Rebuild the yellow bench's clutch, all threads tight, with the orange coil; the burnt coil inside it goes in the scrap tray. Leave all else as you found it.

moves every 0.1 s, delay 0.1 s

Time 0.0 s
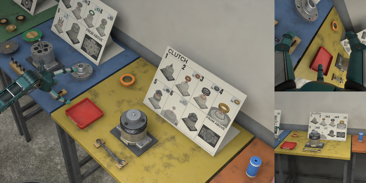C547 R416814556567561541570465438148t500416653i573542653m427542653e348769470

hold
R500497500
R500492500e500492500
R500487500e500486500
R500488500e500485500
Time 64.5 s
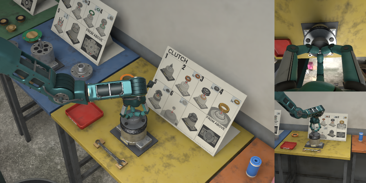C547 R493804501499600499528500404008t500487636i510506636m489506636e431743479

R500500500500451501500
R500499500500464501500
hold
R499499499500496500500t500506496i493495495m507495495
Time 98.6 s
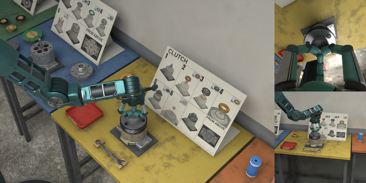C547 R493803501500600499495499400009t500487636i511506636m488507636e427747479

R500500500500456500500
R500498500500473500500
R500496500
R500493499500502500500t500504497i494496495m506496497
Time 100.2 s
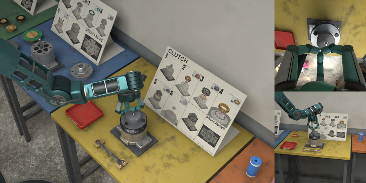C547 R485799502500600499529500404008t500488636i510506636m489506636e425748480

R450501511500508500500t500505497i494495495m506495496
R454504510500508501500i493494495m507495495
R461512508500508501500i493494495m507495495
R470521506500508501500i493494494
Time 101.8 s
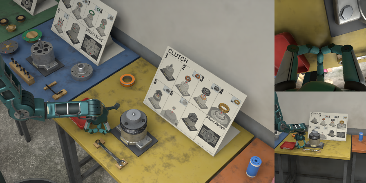C547 R455841509500600500492500400008t500488635i510506635m489506636e392764479

Rt500504498i495495496m505496497
Rt500504497i495494495m506496496
Rt500504498i496495497m505496497
Rt500501499i498498499m502499499
R499502500499499501500t500499500i501500500m499500500
Rt500498500i501501500m499501500
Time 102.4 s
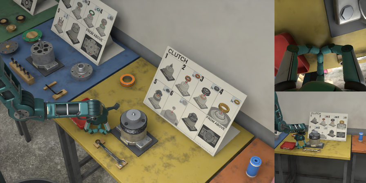C547 R455841509500600500492500400008t500488635i511506635m489506635e392764479

R500502500500499500500t500497500i502501500m498501500
Rt500497500i503502500m497502500
R499498500t500494500i506503500m494503500
R499487500t500494501i506503501m494503501
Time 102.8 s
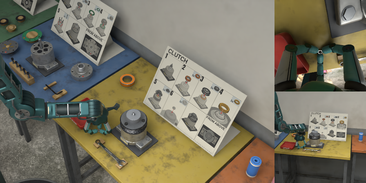C547 R455842509500600500493500400014t500485635i513507635m487508635e392764479

R500476500
R500465500500501500500
R500461500
R500469500
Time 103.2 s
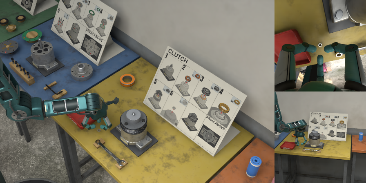C547 R455830509501600500492500400025t500479636i518510636m482511636e389764479

R500481500
R500491500
hold
hold
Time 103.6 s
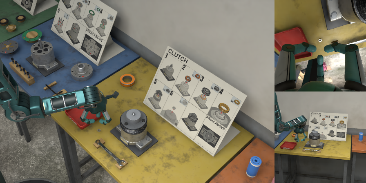C547 R455823509500600500492500400025t500479636i518510636m482511636e388765478

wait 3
R501500501
hold
R501500500
hold
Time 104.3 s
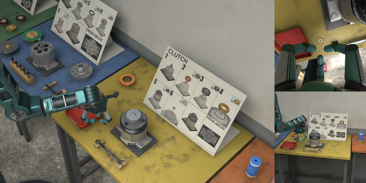C547 R455823510500600500492500400025t500479636i518510636m482511636e389764479

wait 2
Rt500497503i503502503m498501503
Rt500484512i514508512m487508512
Rt500464517i534519518m467519518
Rt500446514i547527514m453527514
Rt500454505i542524505m458524505
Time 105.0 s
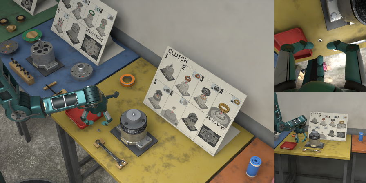C547 R455823510500600500492500400055t500464648i531518648m469518648e389764478

Rt500470498i526515498m474515498
hold
Rt500496499
hold
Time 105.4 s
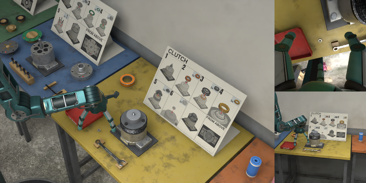C547 R455823509500600500492500400148t500416653i572542653m428541653e389764478

hold
R500478500500505500500t500511500i495497500m504497500
R500457501500509500500t500513500i490494500m509495500
R500448501500510500500i490494500m510494500
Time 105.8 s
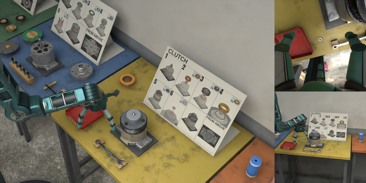C547 R455817510500600500487500401144t500421653i570540653m430541653e389764478

R502450500500510501500t500507499i491495499m509495499
R509456498500510501500t500505500i491495500m509495500
R518467496499510501500t500505500i490494500m510494500
R531481494499511500500t500505500i490494500m510494500
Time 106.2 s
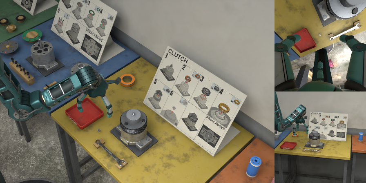C547 R457798509500600500473500404118t500432653i558533653m442534653e391764479

R541492491500511500500t500507500i490494500m510494500
R547499489500510500500t500508500i490494500m510494500
R550501489500510500500t500508500i491495500m509495500
R551502489500510500500t500508500i496498500m504498500
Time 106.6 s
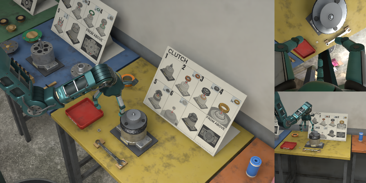C547 R475795505499600500458499409094t500440653i546526653m454527653e404760480

R549502490500510499500t500508500i497498500m504498500
R536502492500507499500t500508500
R520501495500504499500t500501500i493496499m507496499
R508500498t500512499i481489496m519489496
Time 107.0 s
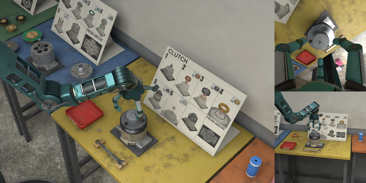C547 R492795501498600500448499415081t500450653i542524653m458524653e419753480

R502500500t500501500i499499500m501499500
Rt500502500i505503501m495503501
hold
hold
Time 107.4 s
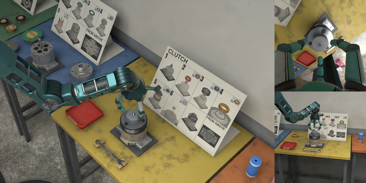C547 R493795501499600500447500415073t500453652i538522652m462522652e420752480

R500508500t500503500i498499500m502499500
R500516500500501499500i495497499m505497499
R499520499t500514498i482490496m518490496
R499518499t500503500i498499500m502499500
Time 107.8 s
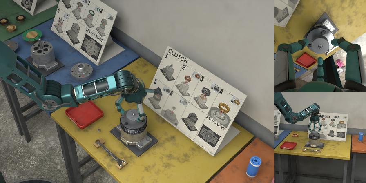C547 R494800501500600500446500416070t500455652i537521652m463521652e419752480

R499514500t500512497i488493497m512493497
R500510500t500496501i507504502m493504502
Ri506504501
Rt500494502i508504502m493504502
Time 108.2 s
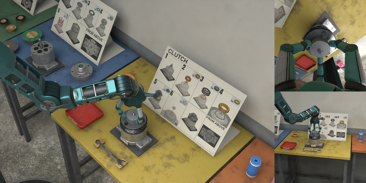C547 R493805501500600500446500416059t500461652i532519652m467519652e418753480

Ri504502501m497502501
Rt500499500i501500500m499500500
hold
hold
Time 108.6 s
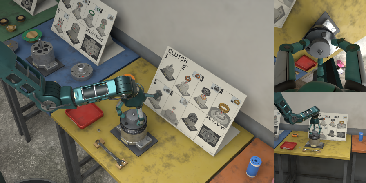C547 R493805501500600500446500416069t500457653i538522653m463521653e418753480

hold
hold
R500500500
hold
hold
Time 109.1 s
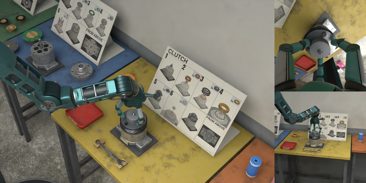C547 R493805501500600500446500416069t500457653i537521652m463521653e418753480

Rt500505500i496498500m505497500
hold
Rt500505500i496498500
Rt500505500i496497500m505497500
Rt500501500i496497500m505497500
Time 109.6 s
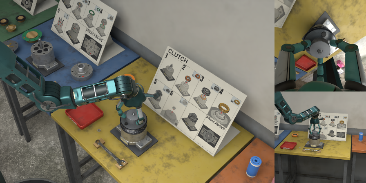C547 R493805501500600500446500416060t500462653i534519652m467519653e418753480

Ri496497500m501500500
Rt500504499i497498499m504498499
Rt500512497i489494497m512493496
R500500500t500518495i482489493m520488492
Rt500519494i479488492m523487491
Rm522487491
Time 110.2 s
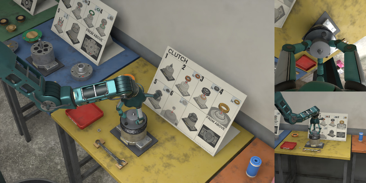C547 R493805501500600500446500416054t500464653i530518652m469518653e418753480

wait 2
R500495500
R500491500
R500484500
R500479500
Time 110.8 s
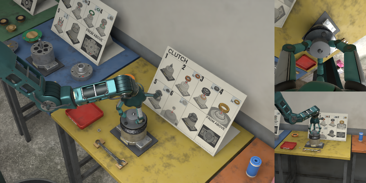C547 R493804501500600500446500416054t500464653i530517652m469518652e418753480

R500475500
R499476500
R499482500
R500490500
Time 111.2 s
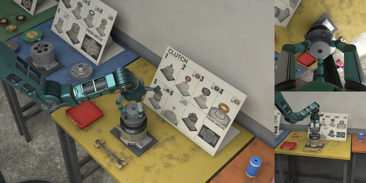C547 R493795501501600500446500416054t500464653i530517652m469518652e419752480

R500495500
hold
hold
hold
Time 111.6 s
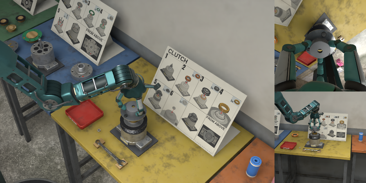C547 R493792501500600500446500416054t500464653i530517652m469518652e420752480

R493498520m521486491
R486498541m521486491
R482498551m521486491
R482498551m521486491
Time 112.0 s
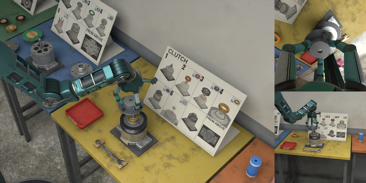C547 R490792511500600500446500416054t500464653i530517652m469518652e418753483

R482498551m521486491
R483499548m521486491
R484505544m521486491
R486512538m521486491
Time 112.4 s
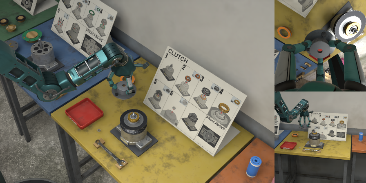C547 R483792532500600499446500416054t500464653i530517652m469518652e415753492

R489525530m521486491
R492536522m521486491
R494545516m521486491
R495548513m521486491
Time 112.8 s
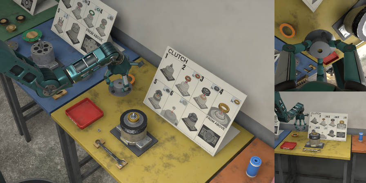C547 R479805545500600499446499416054t500464653i530517652m469518652e412753497

R496548510m521486491
R496547508m521486491
R498541505m521486491
R499534502m520485491
